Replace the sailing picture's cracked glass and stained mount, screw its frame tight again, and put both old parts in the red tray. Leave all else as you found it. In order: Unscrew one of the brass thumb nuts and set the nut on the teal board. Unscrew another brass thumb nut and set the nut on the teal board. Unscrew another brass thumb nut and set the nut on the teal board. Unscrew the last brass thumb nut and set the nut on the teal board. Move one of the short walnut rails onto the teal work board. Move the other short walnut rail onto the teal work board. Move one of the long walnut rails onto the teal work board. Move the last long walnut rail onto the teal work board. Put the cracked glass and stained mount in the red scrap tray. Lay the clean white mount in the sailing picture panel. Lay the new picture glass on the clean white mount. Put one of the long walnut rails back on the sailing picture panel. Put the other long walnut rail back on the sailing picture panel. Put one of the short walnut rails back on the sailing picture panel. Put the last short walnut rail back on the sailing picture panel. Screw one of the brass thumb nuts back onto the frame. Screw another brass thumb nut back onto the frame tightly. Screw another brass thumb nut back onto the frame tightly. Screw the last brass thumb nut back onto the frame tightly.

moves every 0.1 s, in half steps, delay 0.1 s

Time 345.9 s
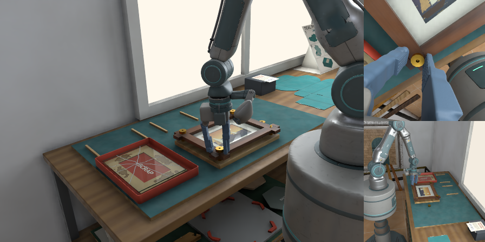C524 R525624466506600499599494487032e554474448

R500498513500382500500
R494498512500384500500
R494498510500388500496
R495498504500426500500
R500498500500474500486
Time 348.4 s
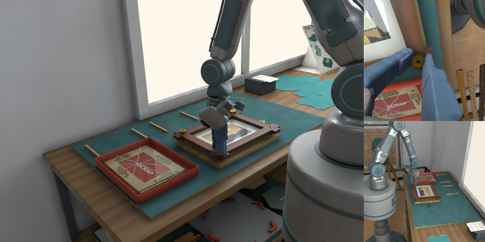C524 R522625464500600493502493400023e554474448

R489498501502610499500
R491498504500610500500
R492498506500610500500
R493498508500610500500
R495498509502612499500
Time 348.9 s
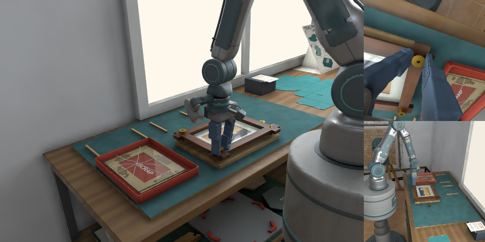C524 R519625465495600497415494447023e554473448

R498498510502612499500
R501498511500608500500
R502498510501606502500
R505498511502606499500
R507498510502606499500
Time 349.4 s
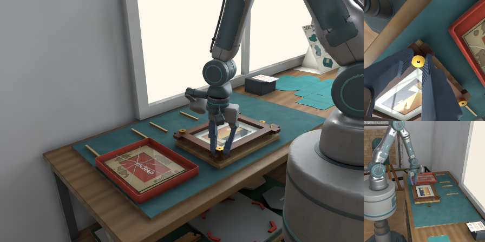C524 R519625468495600503410494544023e554473448

R511498508502608499500
R512498506502608499500
R509498505502578499500
R507500501500534500490
R504500498501508502490
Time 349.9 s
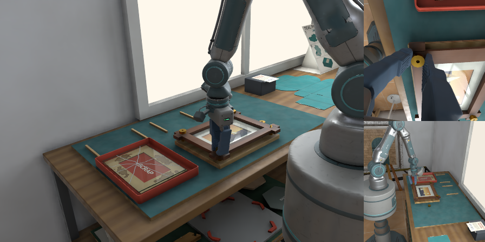C524 R520624470499600506471494595024e553473447

R504500498500502500490
R504500498500502500500
hold
hold
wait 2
R506500499500540500500
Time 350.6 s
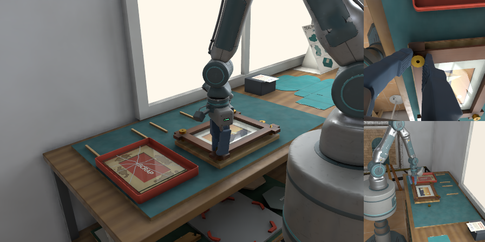C524 R520624470499600506472494596024e554473447

R511500499500572500500
R511500499500554500500
R506500499500520500500
hold
hold
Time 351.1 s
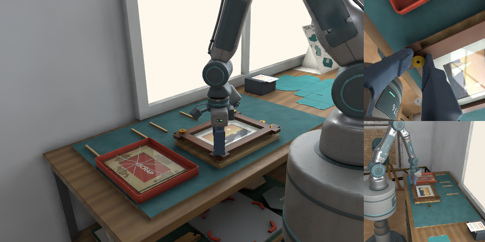C524 R521625470501600506507494600023e553474447

R504498500500500500511
hold
hold
hold
R502498499500498500504
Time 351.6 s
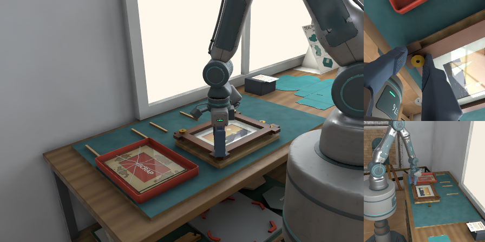C524 R522625470501600506508494600034e553474447

R501496502
R502490504
R504470503
R508450507500494500500
R530452535500464500500
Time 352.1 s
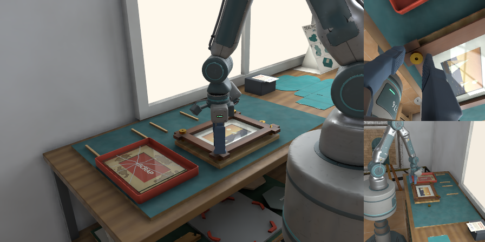C524 R522620471501600506506494600038e556472447

R550470563500434500500
R558486576500420500500
R559496578500418500500
R560498575502420499500
R560498575502420499500
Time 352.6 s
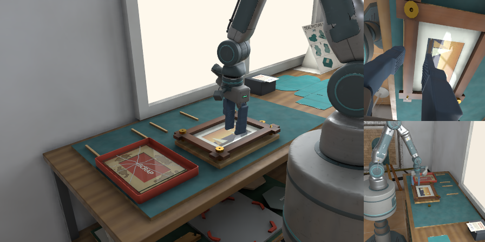C524 R535615488497600504446495584038e568469451

R561498577502418499500
R563500581500416500500
R565500582500412500500
R568500587502408499500
R570500591503406501500
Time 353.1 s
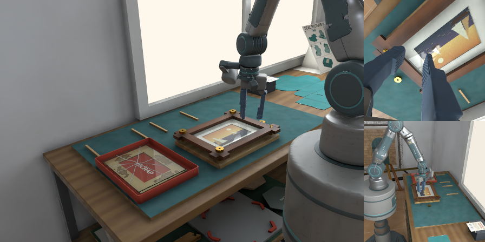C524 R551615510494600501402494520038e576471463

R572500590502404499500
R570504586502408499500
R555524569502426499500
R538548546502448499500
R519558522501472497500
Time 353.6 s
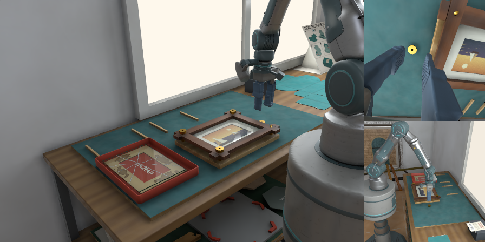C524 R568620533494600496419493442038e584480481

R506554504
R499530498502500499500
R498508496
hold
hold
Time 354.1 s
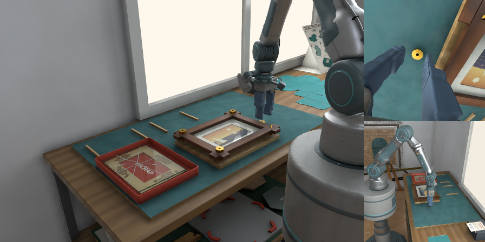C524 R569628534495600496421494439038e584484486

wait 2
R499498498
R496498497
hold
R499498498
hold
